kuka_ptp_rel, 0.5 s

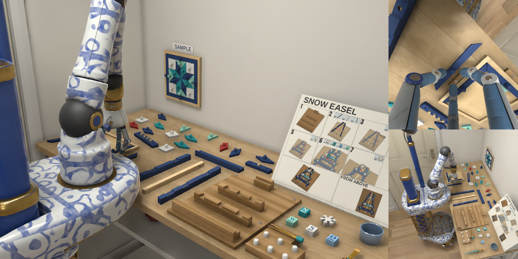R joints -14 24 28 135 -26 26 -35, 307 204 59, 0 0 -100, -16 99 0, 32, tips 0 -24 146, 21 12 147, -21 12 146. Torso joints 533. Base. Camera -516 -963 696, 67 64 -37, 69 -72 0

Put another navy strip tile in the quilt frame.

PTP_REL {A1 -4.28, A2 4.19, A3 -5.09, A4 -0.06, A5 -4.78, A6 -4.84, A7 4.10}
GRIP(20.4)
SET_thumb({thumb_x 0.0, thumb_y 6.5, thumb_z -0.7})
SET_index({index_x -6.7, index_y -3.2, index_z -0.3})
SET_middle({middle_x 5.9, middle_y -3.2, middle_z 0.3})
